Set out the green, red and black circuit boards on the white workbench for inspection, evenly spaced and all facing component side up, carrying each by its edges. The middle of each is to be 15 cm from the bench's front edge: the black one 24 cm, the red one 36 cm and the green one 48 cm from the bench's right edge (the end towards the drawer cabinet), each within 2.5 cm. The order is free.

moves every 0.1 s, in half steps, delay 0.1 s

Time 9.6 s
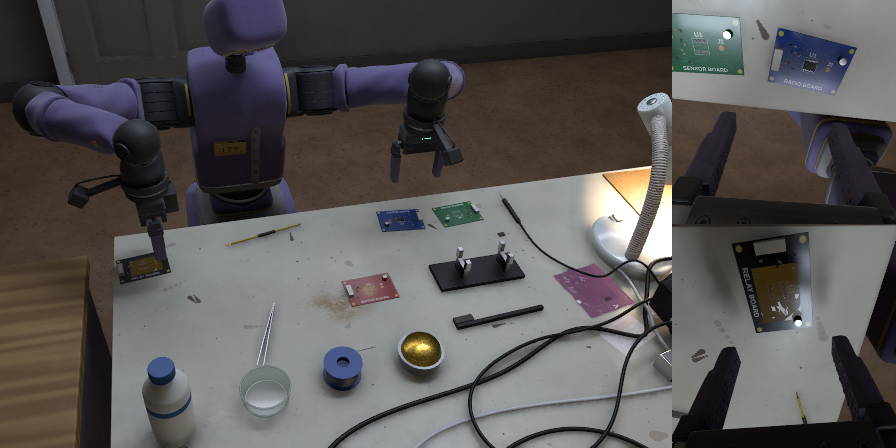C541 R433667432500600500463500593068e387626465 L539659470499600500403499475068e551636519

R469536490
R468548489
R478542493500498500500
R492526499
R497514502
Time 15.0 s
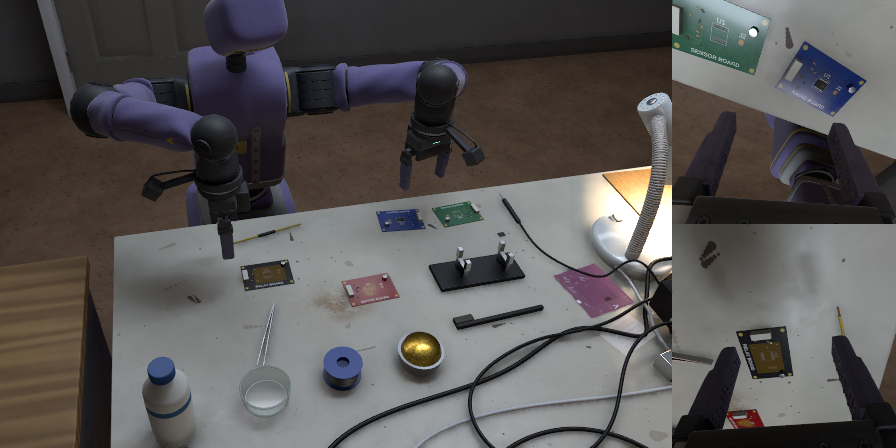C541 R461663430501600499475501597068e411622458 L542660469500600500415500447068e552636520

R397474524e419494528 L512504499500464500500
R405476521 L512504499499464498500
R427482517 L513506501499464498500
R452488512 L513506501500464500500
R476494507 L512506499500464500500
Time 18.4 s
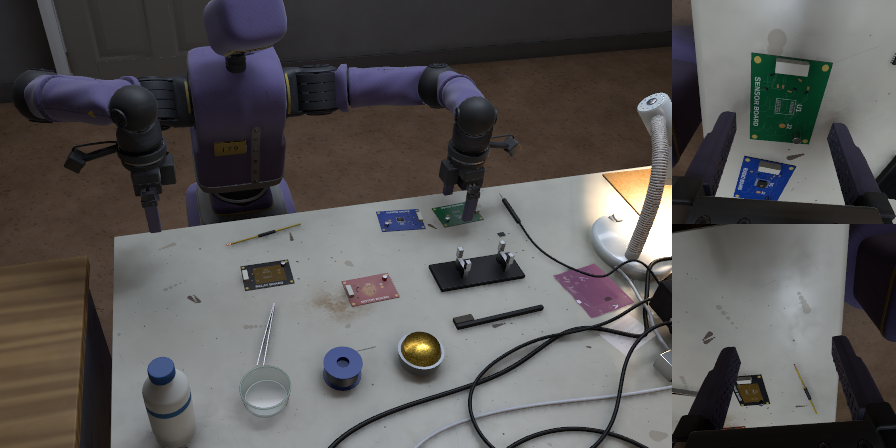C541 R433656436500600500475500597068e387621467 L561675469500600500532500405068e553641524

L497512502
L497506502
hold
L497504502500498500494
hold
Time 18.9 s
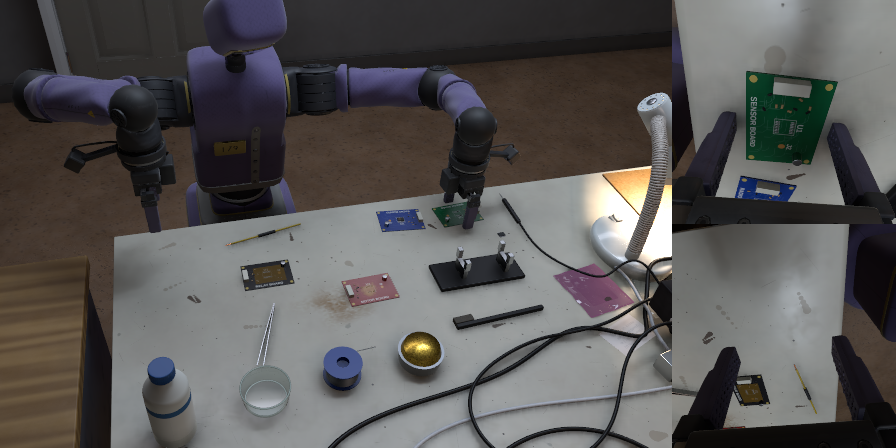C541 R433656436500600500475500597068e387621467 L561678469500600500532500405068e553642524

L498504501500500500494
hold
L498504501500500500494
hold
L498504501500500500494
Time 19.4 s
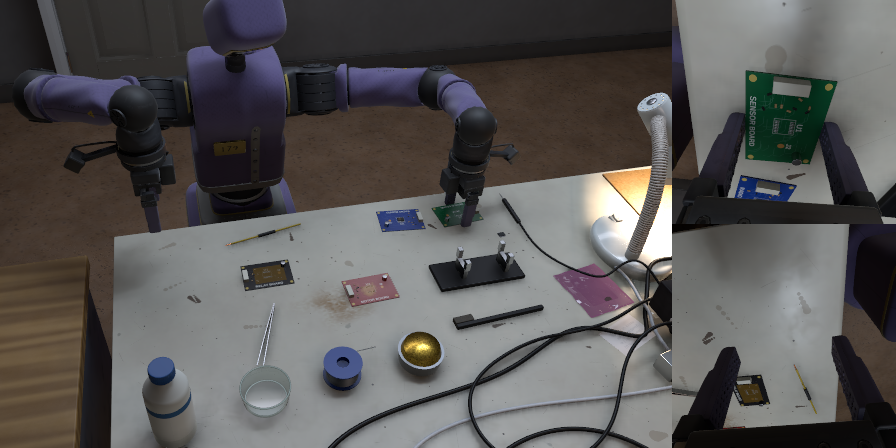C541 R433656436500600500475500597068e387621467 L561678470500600500532500405055e553642524

hold
L498498501
L498488501
L497474502
L497466502
L497474502
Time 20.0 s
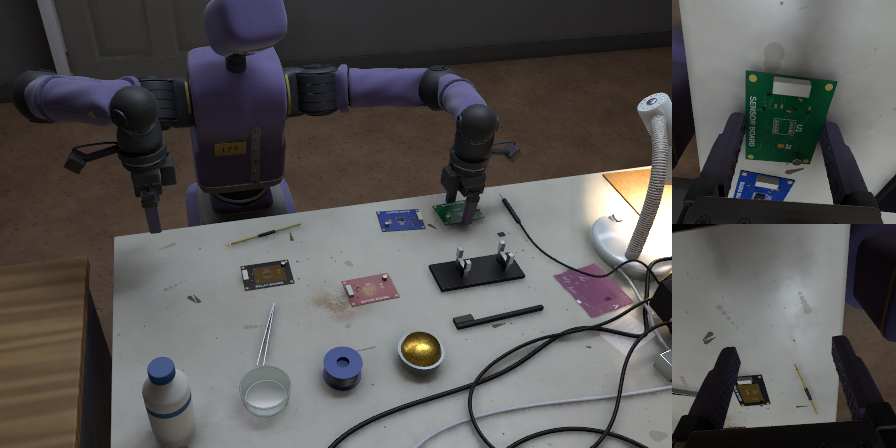C541 R433656436500600500475500597068e387621467 L561676469500600500532500405055e553642524

L497486502
hold
hold
hold
L490494492
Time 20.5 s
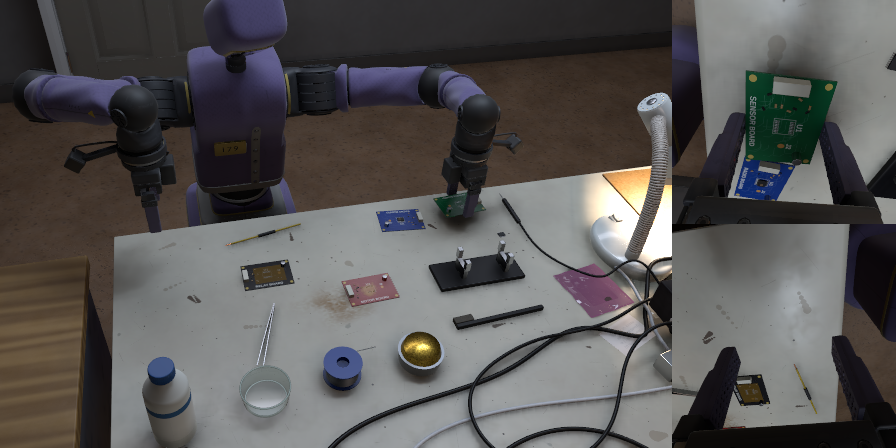C541 R433656436500600500475500597068e387621467 L561673469500600500532500405055e553641523

L476490480500502500500
L458488461500504500500
L444486444500504500500e480476441
L434490434499504498500
L430496432499506498500
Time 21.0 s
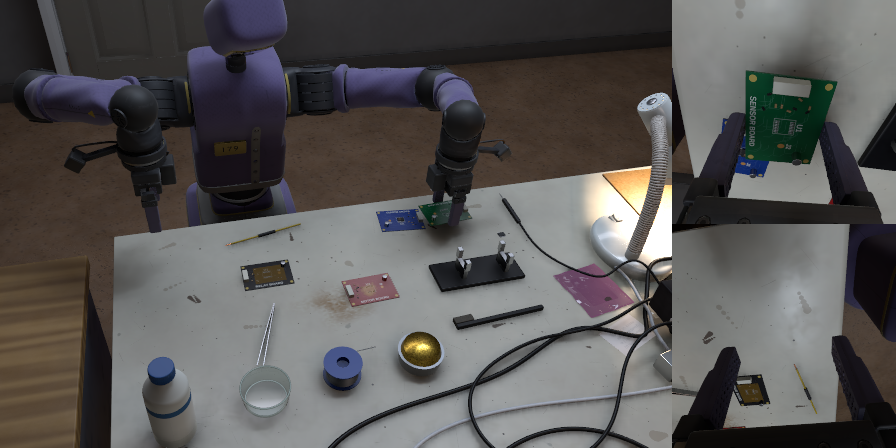C541 R433656436500600500475500597068e387621467 L551670459500600501530501404055e551638515

L430506432498506501500
L433514437498506501500
L451528454
L472536474
L489530491
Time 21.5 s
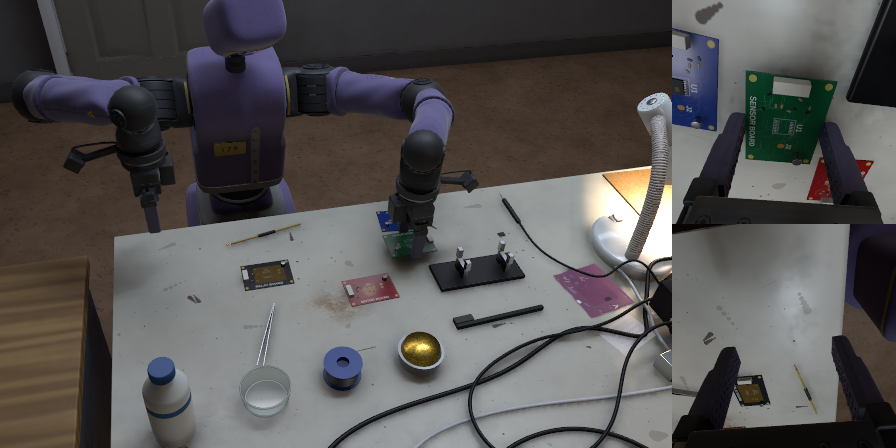C541 R433656436500600500475500597068e387621467 L535675443500600501525500403055e543636499

L496518501
L500508503
L500502503500500500513
L500502503
hold
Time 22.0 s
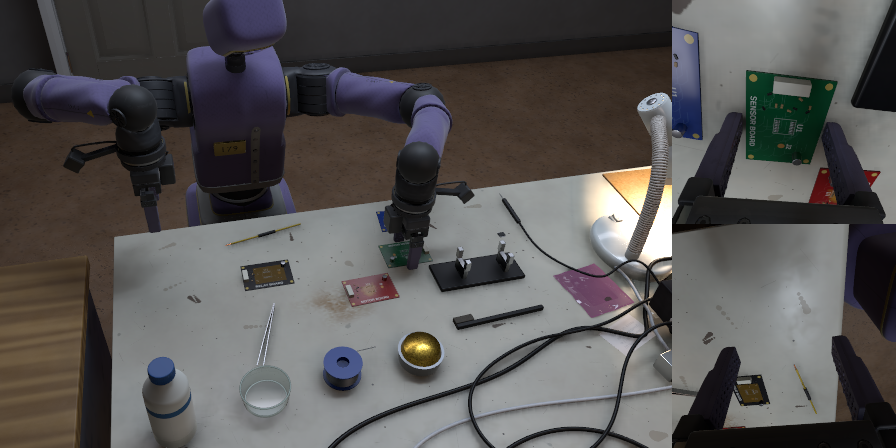C541 R433656436500600500475500597068e387621467 L535678442500600500525500403066e542638498

hold
hold
hold
L500488503
L497472500
L482450488497498507500
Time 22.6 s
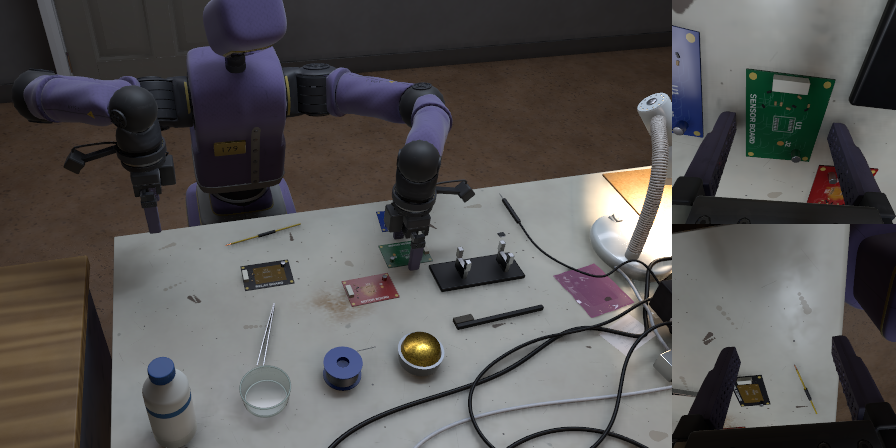C541 R433656436500600500475500597068e387621467 L535677442500600500525500403068e542638497

L463440472495494513500
L445454453494490519500
L432474438493488525500
L427488434491488526500
L430494439490488524500
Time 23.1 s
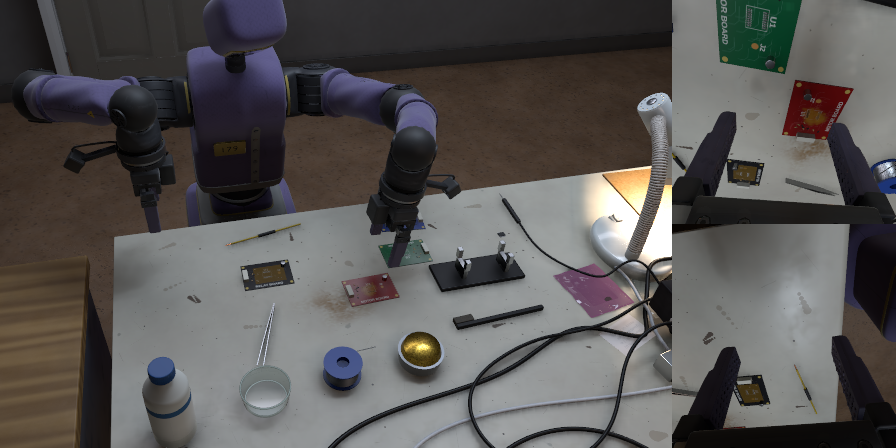C541 R433656436500600500475500597068e387621467 L522666429484598495533500406068e532634488

L447494456491492519500
L466498475494494512500
L484500492496496508500
hold
hold
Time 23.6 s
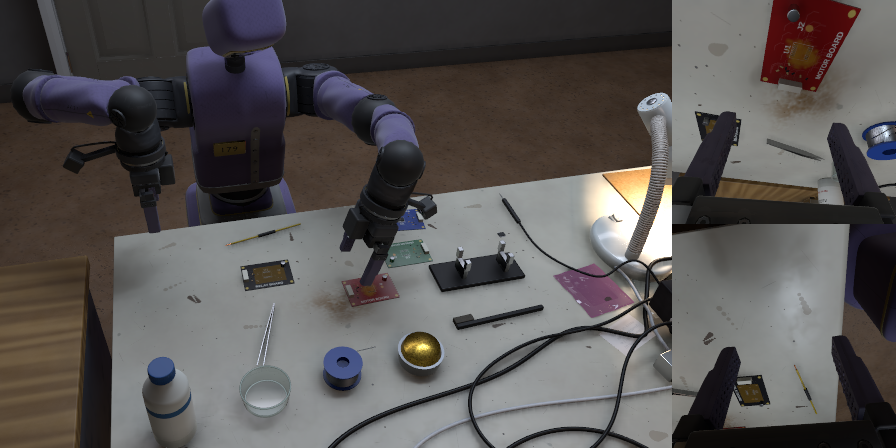C541 R433656436500600500475500597068e387621467 L512665419471595488539500408068e520634480

hold
L507508507501504494500
L516518508503508490500
L522540511504512488500
L527558510505514487500
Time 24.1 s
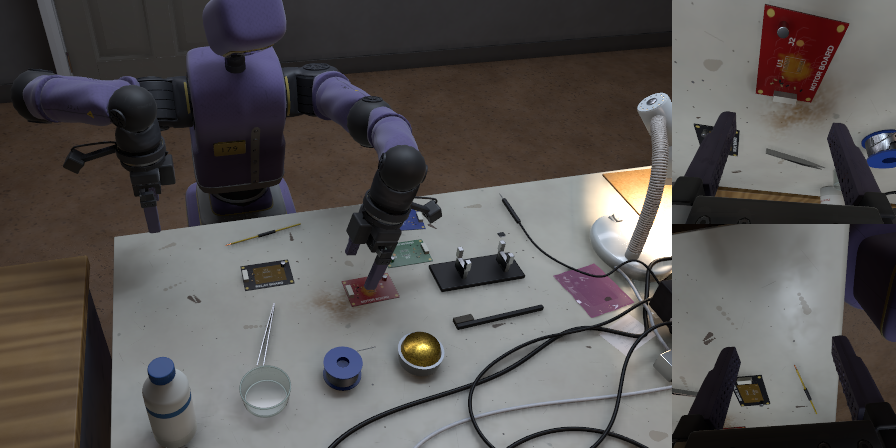C541 R433656436500600500475500597068e387621467 L514668419475596491535500406068e518635479

L520552511503510490500
L505536511
L500520510
L499508508
hold
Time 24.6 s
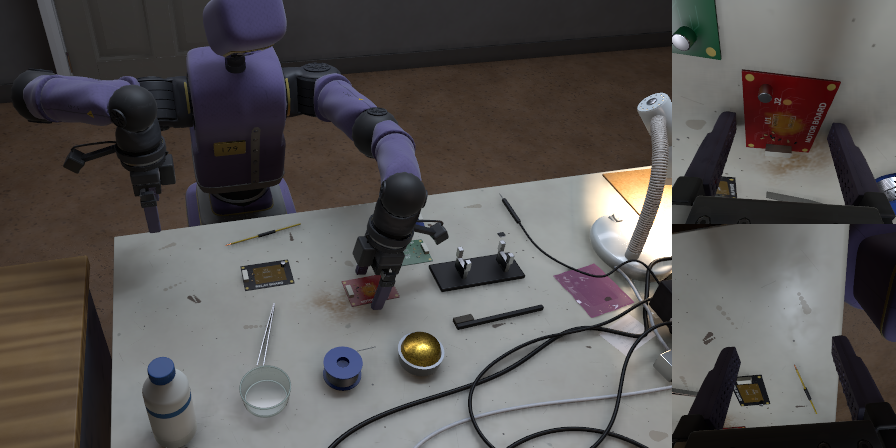C541 R433656436500600500475500597068e387621467 L518678420480598494529500404068e520640478

hold
hold
L499504508500500500494
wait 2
L497504507500500500494
hold
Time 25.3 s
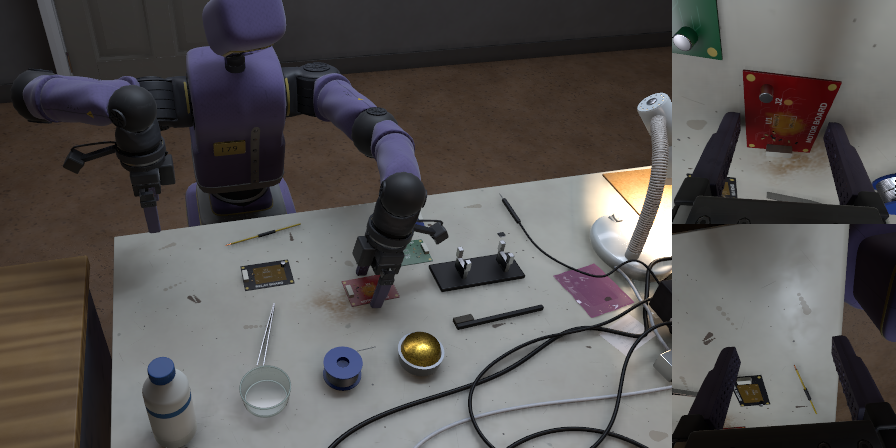C541 R433656436500600500475500597068e387621467 L518678420480598494529500404062e520640478

L497504507500500500494
hold
hold
L499498508
L499488508500498500494
L499476508
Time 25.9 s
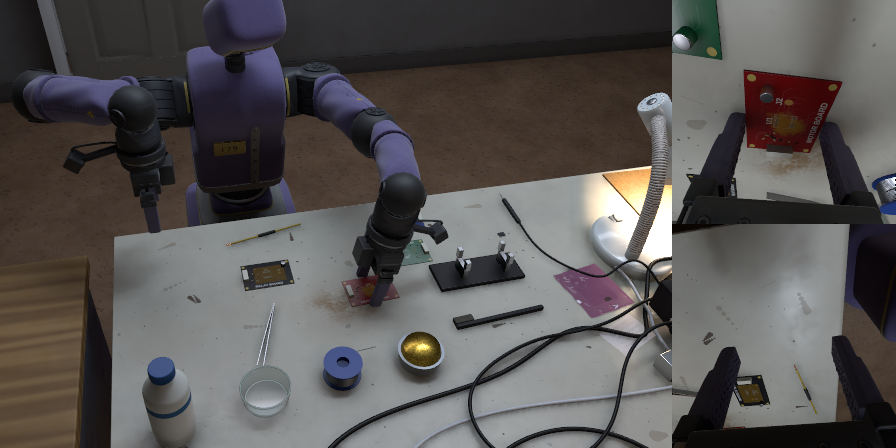C541 R433656436500600500475500597068e387621467 L518678420481598494529500404055e520640478

L497468510498500501500
L497474510
L497488510
hold
hold
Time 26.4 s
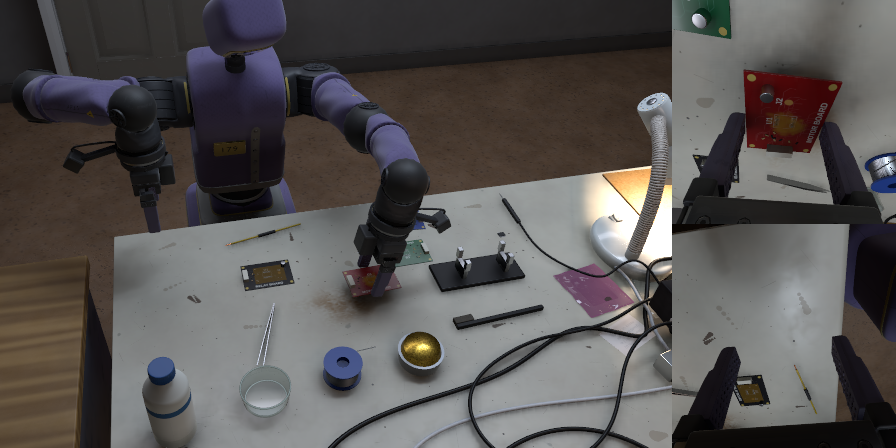C541 R433656436500600500475500597068e387621467 L518672419480598494529500404055e516637477

hold
hold
L489494520500502500500
Re507502495 L476490532e550492526
L461490549500504500500
L449492563501504502500
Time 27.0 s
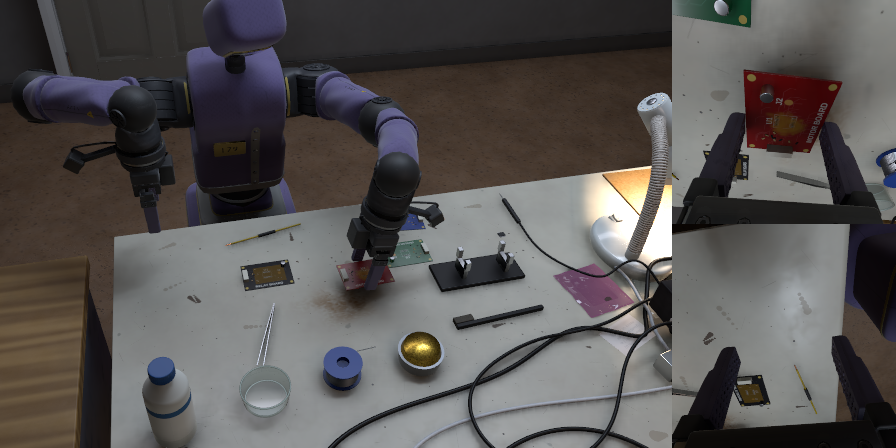C541 R433656436500600500475500597068e387621467 L515671422481598494528499404055e523636481

L451508559500504503500
L462534546501504502500
L476540529
L492528513
L499516506
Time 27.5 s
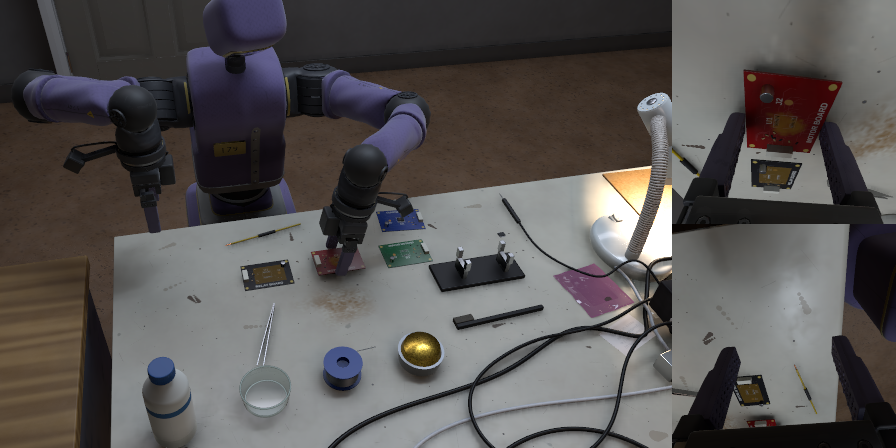C541 R433656436500600500475500597068e387621467 L505676434480598495525500403055e535638489

L500508503500500500513
hold
hold
hold
hold
hold
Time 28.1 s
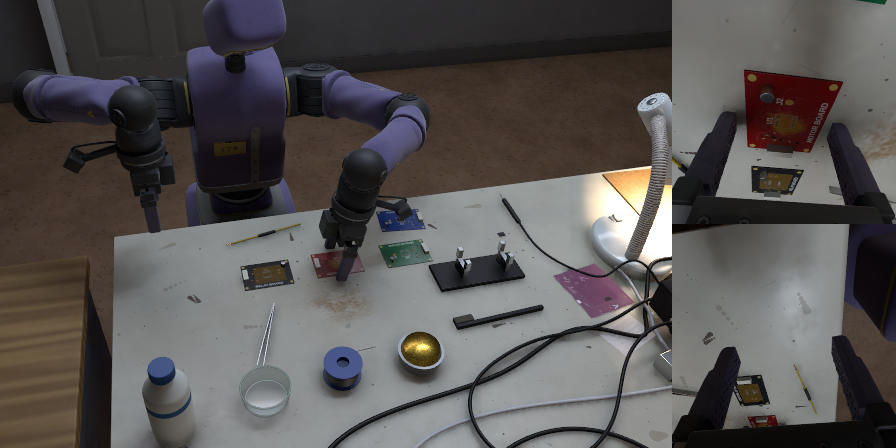C541 R433656436500600500475500597068e387621467 L505678435480598495525500403068e535639489

L500492503
L501476504
L502452513500500497500
L502434528500500493500e496464508
L506434550504500488500e504462519
L510442566505500482500e510468525
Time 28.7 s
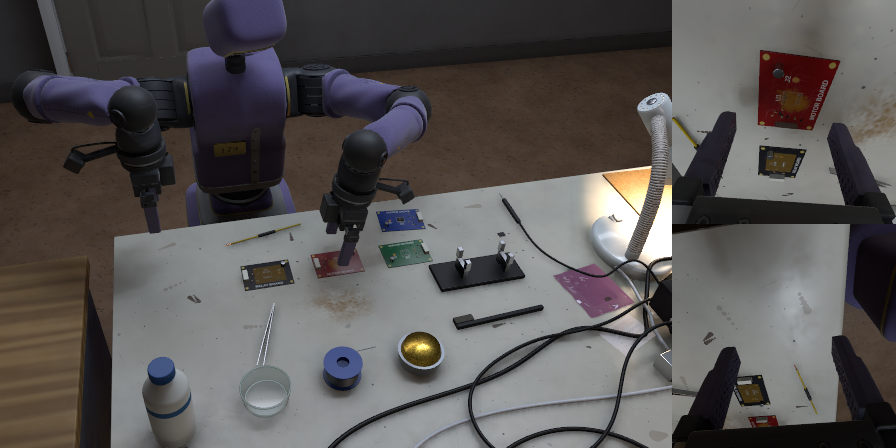C541 R433656436500600500475500597068e387621467 L505669437483598495525500403068e535634490

L510452574506500481500e514474530
L511460571506500481500e508468529
L509472555504500485500e504474524
L505484535503500490500e502482516
L503494518
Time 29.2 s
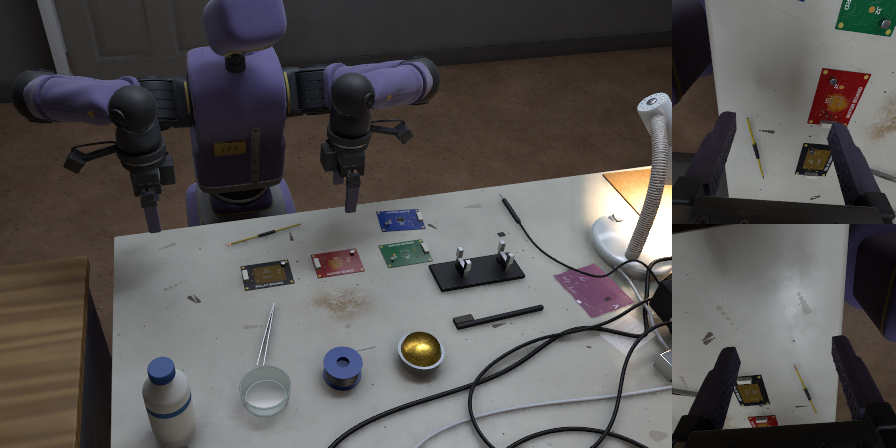C541 R433656436500600500475500597068e387621467 L508657454499600499525499403068e539625499

hold
hold
hold
hold
L500498503
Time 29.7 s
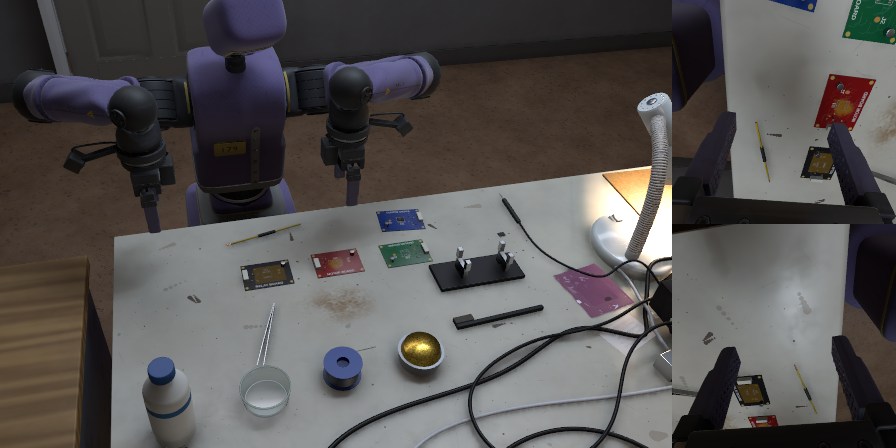C541 R433656436500600500475500597068e387621467 L508656456501600500525500403068e539624501

hold
hold
hold
hold
hold
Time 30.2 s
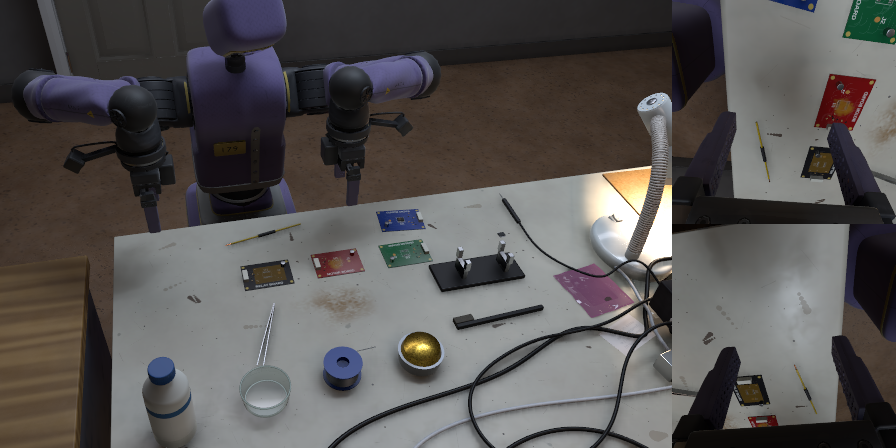C541 R433656436500600500475500597068e387621467 L508656456500600500525500403068e539624501

done
